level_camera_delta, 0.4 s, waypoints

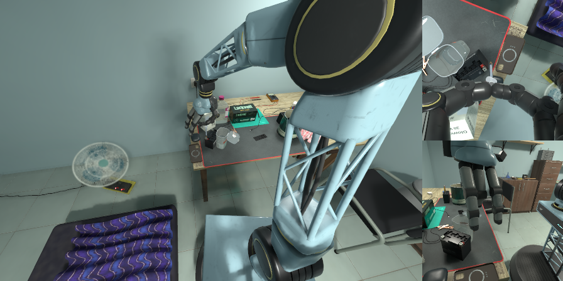R -31 504 571, -4 100 2, -90 -2 -43, 0, tips 0 -13 158, 30 94 176, 0 7 160, -30 95 176. Base. Head 2 48. Camera 1496, 0 74 67, 100 0 0

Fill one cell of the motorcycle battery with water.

R514490508500566500500t500504497i500501500m500493496r500500500 B500500500 E500500
